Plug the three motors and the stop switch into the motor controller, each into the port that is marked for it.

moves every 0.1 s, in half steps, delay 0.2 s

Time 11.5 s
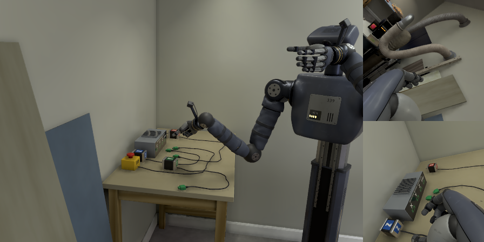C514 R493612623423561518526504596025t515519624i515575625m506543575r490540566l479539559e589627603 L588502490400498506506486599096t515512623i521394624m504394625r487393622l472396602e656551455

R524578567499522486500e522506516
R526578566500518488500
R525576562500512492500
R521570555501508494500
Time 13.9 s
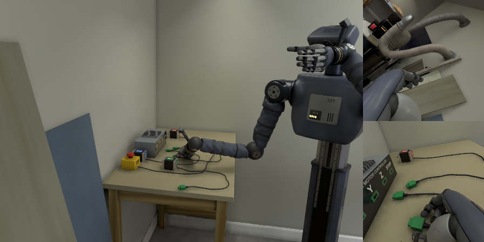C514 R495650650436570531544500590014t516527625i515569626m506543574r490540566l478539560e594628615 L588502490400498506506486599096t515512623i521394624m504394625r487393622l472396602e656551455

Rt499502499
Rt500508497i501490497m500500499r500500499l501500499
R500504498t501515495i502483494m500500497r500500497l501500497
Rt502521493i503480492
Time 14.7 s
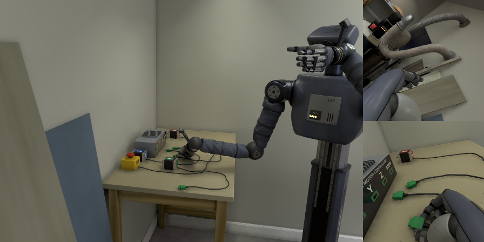C514 R495650650436570531544500590008t516530624i515564625m506544571r490540562l479539556e594628615 L588502490400498506506486599096t515512623i521394624m504394625r487393622l472396602e656551455

Rm500500497r500500497l500500498
R500500500
R498486500m500500497r500501498l500501498
R492470502500496500500t501516495i502484495m500500497
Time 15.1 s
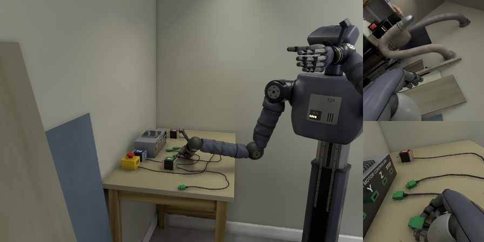C514 R495650650436570531544500590008t516531624i515564625m506544567r490540559l479539553e594628615 L588502490400498506506486599096t515512623i521394624m504394625r487393622l472396602e656551455

R483460506500488500500t501511497i501490497m500500497
R473462510502482498500t501509498i501492498m500501498r499501499l500501499
R456470513502478498500
R442480514500474500500r500501499l500501499e473484536
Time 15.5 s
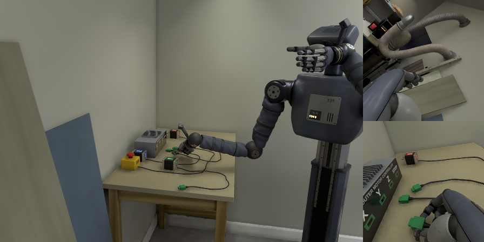C514 R493644651435571527539500592009t515530624i515565625m507544563r490541557l479540552e593627616 L588502490400498506506486599096t515512623i521394624m504394625r487393622l472396602e656551455

R442494514500476500500r500502499e472484534
R449506512500482500500t501511497i502489497e475484526
R459510508500488500500t501513496i502487496e476488511
R471510506t501515495i502485495e478490504
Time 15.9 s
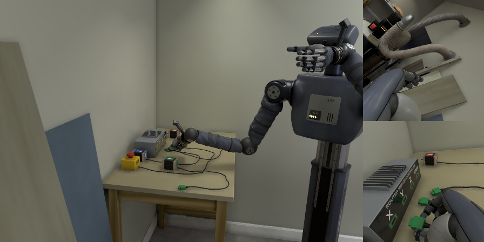C514 R480642654431571516522499598009t515530624i515565626m507545563r490543556l478541551e587624624 L588502490400498506506487599096t515512623i521394624m504394625r487393622l472396602e656551455

R484506503t501513496i502487496
Rt501509498i501491498
hold
hold
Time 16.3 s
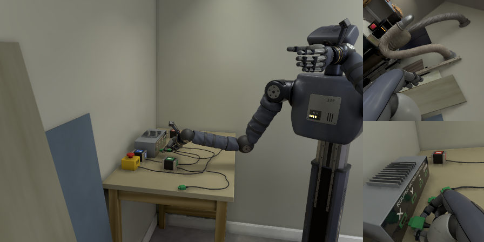C514 R476643654431571514519499598009t515530624i515565625m507545563r490543556l478541551e584622625 L588502490400498506506486599096t515512623i521394624m504394625r487393622l472396602e656551455

R496498501500502498500
R490496500499506496500
R486496501
R484498501500504498500
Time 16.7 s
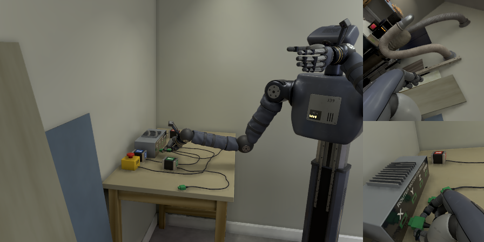C514 R475643654432572515521500598009t515530624i515565626m507545563r490543556l478541551e582622624 L588502490400498506506486599096t515512623i521394624m504394625r487393622l472396602e656551455

R482500504
R484498503
R490498502
Rt502510497i502490497
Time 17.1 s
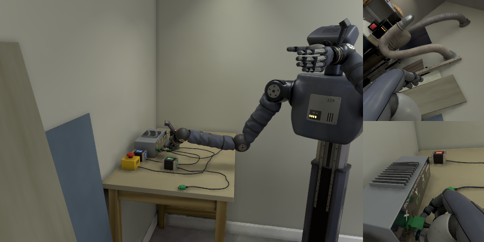C514 R472643655433573516523500597009t514531624i515565626m507545563r490543556l478541551e578620623 L588502490400498506506486599096t515512623i521394624m504394625r487393622l472396602e656551455

Rt503512496i502488496
Rt503514496i502486496
R494502501t503519494i503481494
R489502498500504500500t505530487i506470487m500500501r500500501l500500501
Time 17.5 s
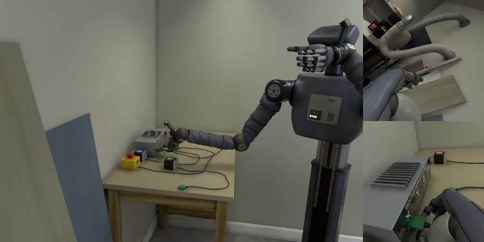C514 R472643655433573516523500597009t514531624i515565625m507545563r490543556l478541551e578620623 L588502490400498506506486599096t515512623i521394624m504394625r487393622l472396602e656551455

R485500497500508500500t507539480i508461479
R481500498t507539480
R478502501i508460479r500500499
R474502503t508537481i508460479m500500499l501500499
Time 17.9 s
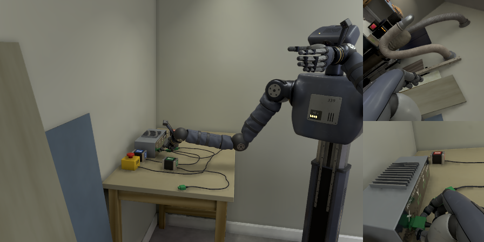C514 R471642655434573519527499596007t513533623i515565625m507545563r490543557l478542552e575619621 L588502490400498506506486599096t515512623i521394624m504394625r487393622l472396602e656551455

R470502504t510534483i508461480
R472502504t509533484i508461481
hold
R478502502
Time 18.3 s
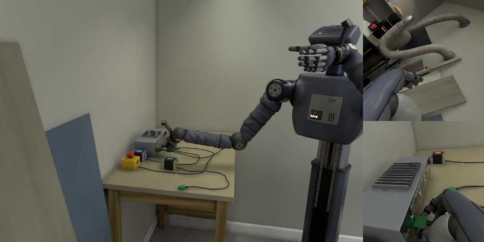C514 R469642655435573519527500596005t510535622i515567625m507545563r490543556l478541551e573618621 L589502490400498506506486599096t515512623i521394624m504394625r487393622l472396602e656551455

hold
Rt509532485
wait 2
R484502501
R490502502500498502500
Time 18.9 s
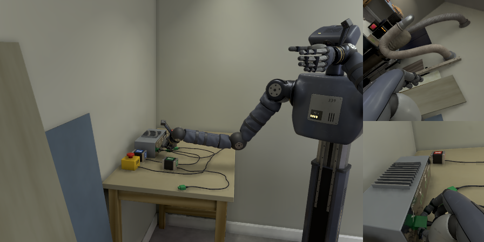C514 R469643655435573519528500596005t510535622i515567625m507545563r490543556l478541551e573618621 L589502490400498506506486599096t515512623i521394624m504394625r487393622l472396602e656551455

R494502501500500502500
R496502501t508531485i507462482
R492500500500502502500
R483500497500504502500
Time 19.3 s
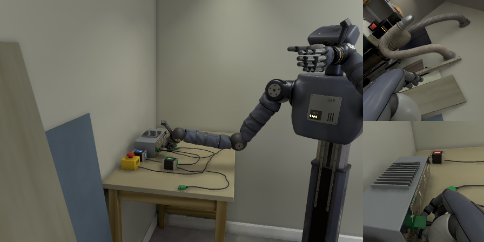C514 R469643655434573519528500596006t511535622i515567625m507545563r490543556l478541551e573618620 L588502490400498506506486599096t515512623i521394624m504394625r487393622l472396602e656551455

R477500497502504500500
R471500498502502500500t508532485i507461481
R467502501500502502500
R464502501
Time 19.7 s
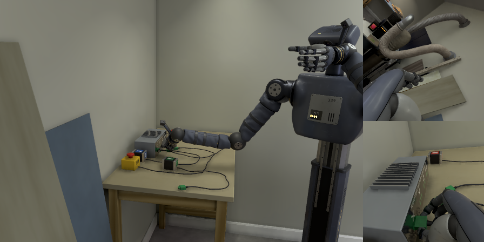C514 R469643655436573522532499595005t510536622i515567625m507545563r490543556l478541551e571617619 L589502490400498506506486599096t515512623i521394624m504394625r487393622l472396602e656551455

R464502501
R466504503t512530485i508458480
R466504505t513531484i509456478
hold
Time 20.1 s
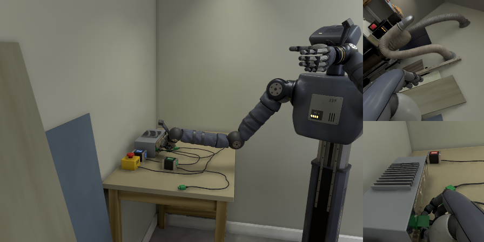C514 R467642654436573523534500594003t506539620i514569626m507545563r490543556l478541551e568615618 L590502490400497506506486599096t515512623i521394624m504394625r487393622l472396602e656551455

hold
hold
hold
R488502502500498502500t507516495i504474493
R504500499500500500500t501500500i500499500
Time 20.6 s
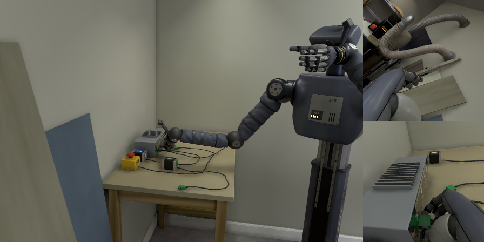C514 R467642654436574523534500594003t505540620i514571625m507545563r490543556l478541551e568615618 L590502490400497506506486599096t515512623i521394624m504394625r487393622l472396602e656551455

R504500499t500499500i500502500
R504498499t500502499i500499500
R514488497t500501500i500499500
R526476499t500499500i500500499
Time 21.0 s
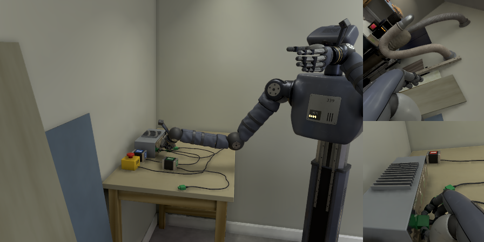C514 R467642654436574523535500594006t505538620i514573626m507545563r490543556l478541551e570616618 L587502490400498506506487599096t515512623i521394624m504394625r487393622l472396602e656551455

R542468508500496500500t503485502i501507499m500499504r500498502l500498502e539520523
R555464519500490500500t507480503m500499506r500498506l500498505e556522533
R557472529500482500500t508485503i501502500m500500506r500500505e568522541
R555480538498476502500i500497500m500500506r500499503e573518548
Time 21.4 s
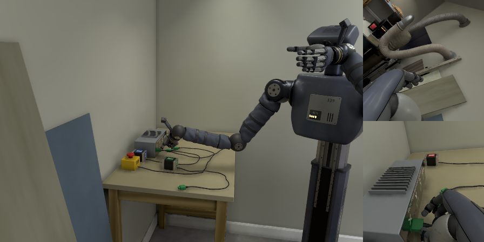C514 R474637655436573522532500595016t507530622i514577625m507544565r490541557l478540552e577620622 L588502490400498506506486599096t515512623i521394624m504394625r487393622l472396602e656551455

R552488546498470502500t503498501i500496500m500500506r500500502l500500502e584514560
R554492554500464502500r500500502e591504567
R553496561501462504500t501500500r500500502l501500502e594494570
R550500565501462504500t501500500r500500502e593484573
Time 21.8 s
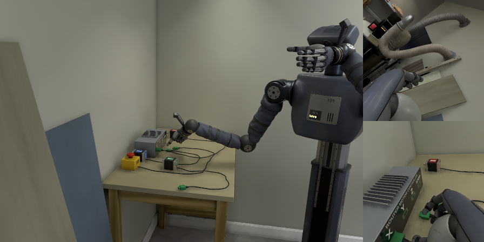C514 R486633663432573509514501599026t514519624i515576625m507543573r490541562l478539556e595623634 L588502490400498506506486599096t515512623i521394624m504394625r487393622l472396602e656551455

R548504566500462502500r500500502l500500502e589472574
R544508566500462502500r500500502l500500502e582460573
R540512563498464502500e574452571
R535516560498468502500r500499501e563446567
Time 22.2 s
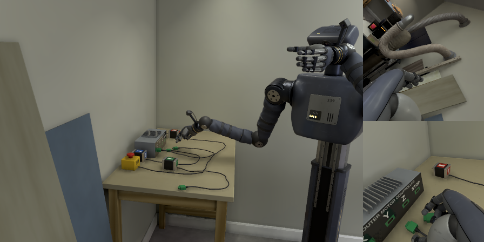C514 R496633676431572490485500599026t515519624i515575625m507544574r490541565l478539559e613617649 L588502490400498506506486599096t515512623i521394624m504394625r487393622l472396602e656551455

R528520558498476502500e544450556
R521524551498482502500e527458543
R506526531500490502500e509476525
R497522515
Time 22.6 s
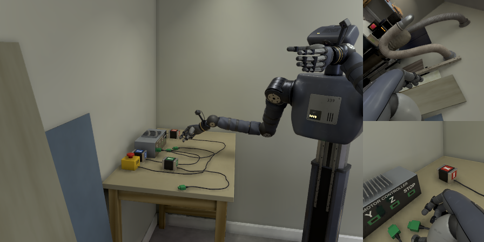C514 R503637688434570475465501594026t515519624i515575625m507544574r490540566l479539560e623607661 L588502490400498506506487599096t515512623i521394624m504394625r487393622l472396602e656551455

R495514503
hold
hold
hold
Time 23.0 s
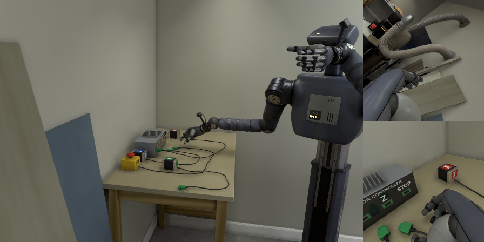C514 R503641691434570473462500593026t515519624i515575625m507544574r490540566l479539560e623606662 L588502490400498506506486599096t515512623i521394624m504394625r487393622l472396602e656551455

R489508494
R475518489
R462530485500502500500t501505499i501494499r500500499
R460538484t500503500i500497500r499500500
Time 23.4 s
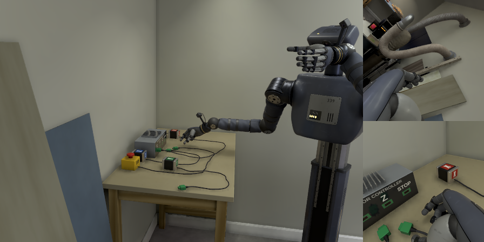C514 R502642690434570473462500593026t515519624i515575625m507544574r490540566l479539560e620607661 L588502490400498506506486599096t515512623i521394624m504394625r487393622l472396602e656551455

R469536486t500504500i500497500
R482530491t501509499i501491499m500500498r500501498l500500498
R493518497t500501500i500498500m499500500r501500500l501500500
Rt500498501i500502501m500500501r500500501
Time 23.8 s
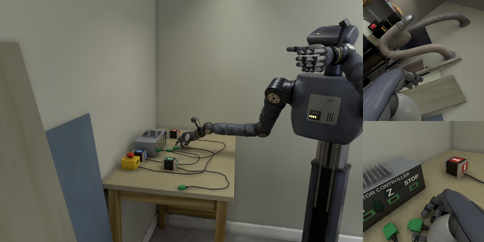C514 R494649687434570473463500593020t515523624i515571625m507544574r490540566l479539560e613611657 L588502490400498506506486599096t515512623i521394624m504394625r487393622l472396602e656551455

Rt499495501l500500501
Rt498501500i499498500
Rt499505500i499495500
Ri500494500
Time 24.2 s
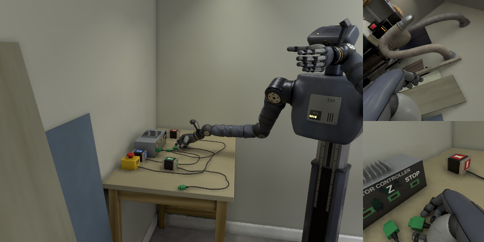C514 R494650687434570474463500593018t516524624i515570626m507544574r490540566l479539560e613612657 L588502490400498506506486599096t515512623i521394624m504394625r487393622l472396602e656551455

Rt499505500i500494500
Rt499504500i500494500
Rt499500499i500497499
Rt500508498i501490497m500500499r500500499l501500499
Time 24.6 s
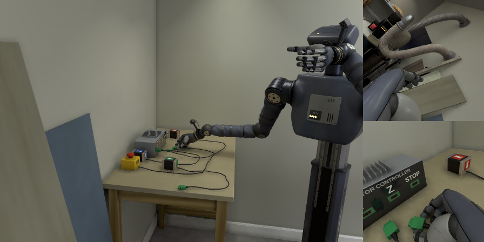C514 R494650687433570474463500593011t515528625i515565626m507544574r490540566l478539560e613612657 L588502490400498506506486599096t515512623i521394624m504394625r487393622l472396602e656551455

Rt501515495i502484494m500500497r500500497l501500497
Rt501521494i503480493
Rm500500497r500500497l501500497
Ri503482494m500500497r500500497
Rt501519494m500500497l500500498
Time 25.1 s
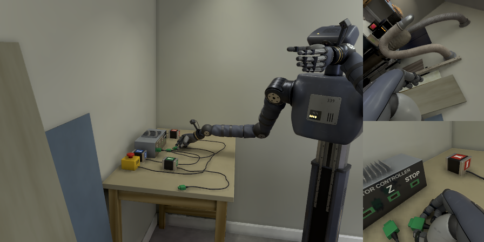C514 R494650687434570474463500593009t516529624i515563625m507544572r490540563l479539557e613612657 L588502490400498506506486599096t515512623i521394624m504394625r487393622l472396602e656551455

Rm500500497r500500497l500500498
R500500500
R500490502500504500500m500500497r500501497l500501498
R499478504500506500500t501516495i503484495m500500497l500501498
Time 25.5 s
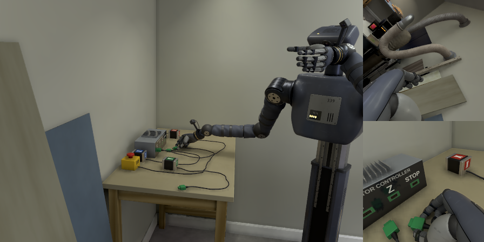C514 R494650687434570474463500593009t516529624i515563625m507544568r490540560l479539554e613612657 L588502490400498506506486599096t515512623i521394624m504394625r487393622l472396602e656551455

R497470505500512500500t500510497i501490497m500500497r500501498l500501498
R497470507500518500500t500508498i501492498m500500497r500501498
R495472515500526500500m500501498l500501499
R490476522500532500500r500501499l500501499
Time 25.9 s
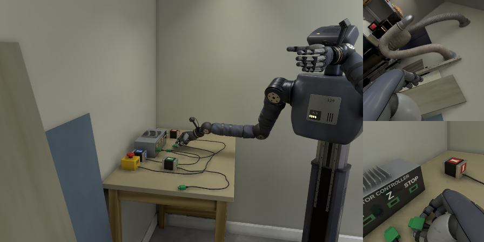C514 R493645689432570479471500596010t515529624i515563625m507544564r490541557l478541552e612614654 L588502490400498506506486599096t515512623i521394624m504394625r487393622l472396602e656551455

R487480527500536500500t501510497i502490497r500502499e456518464
R486486529500536500500
R484494532500536500500t501509498i501491498
R484500530500534500500
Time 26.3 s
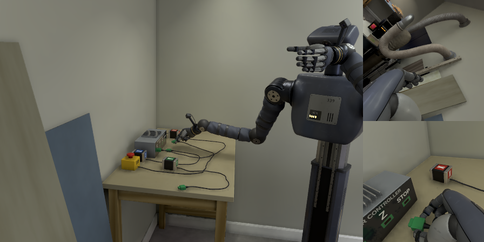C514 R491641694429570494492500600010t515529624i516563625m507545563r490542556l478542551e606617648 L588502490400498506506486599096t515512623i521394624m504394625r487393622l472396602e656551455

R481502526500528500500t501510498i501490497
R482506522500520500500t501509498i502491497
R481508516502512500500
R482512512502506500500i501492498
